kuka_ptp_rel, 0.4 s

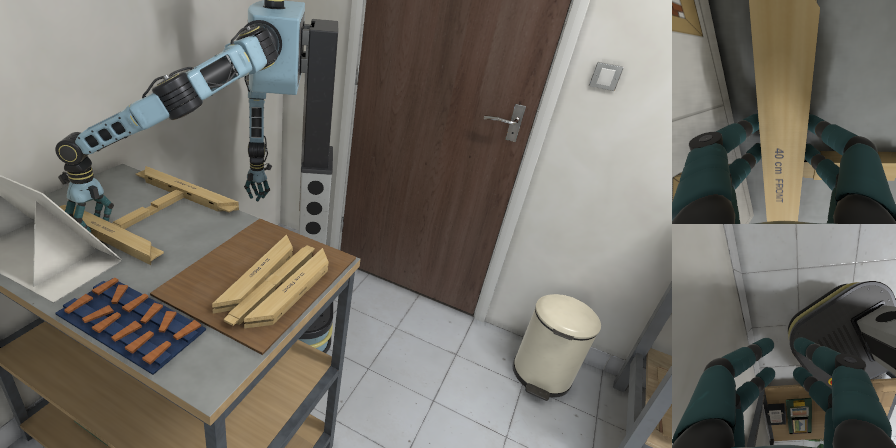R joints 22 32 -117 56 -162 20 130, 149 -281 572, 0 0 -100, -83 56 0, 20, tips 19 -18 131, 19 18 131, -19 18 131, -19 -18 131. L joints 65 55 -96 56 -88 62 -118, 498 470 873, -2 1 -100, -49 -87 0, 38, tips 19 27 130, 19 -28 131, -19 -28 131, -19 27 130. Torso joints 832. Base. Camera -119 1603 1634, -4 -85 -53, -100 0 8

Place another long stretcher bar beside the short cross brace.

R: PTP_REL {A1 0.04, A2 -0.02, A3 -0.05, A4 -0.01, A5 0.10, A6 -0.01, A7 -0.04}
R: GRIP(19.8)
L: PTP_REL {A1 0.17, A2 1.36, A3 -0.51, A4 4.30, A5 -1.45, A6 -0.36, A7 3.34}
L: GRIP(23.6)
